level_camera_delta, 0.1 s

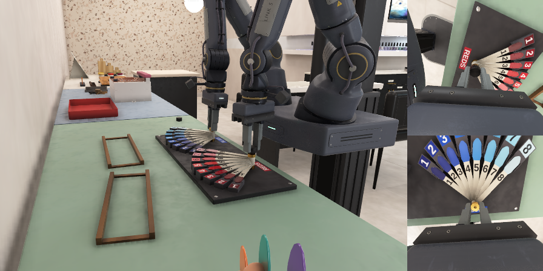R 33 265 1050, -5 100 -2, -37 0 93, 19. L 131 256 800, 0 100 0, -80 0 -60, 24. Base. Camera 330, 0 27 96, 100 -1 0

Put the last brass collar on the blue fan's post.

R499504500501500496481 L500501501500500500476 B500500500
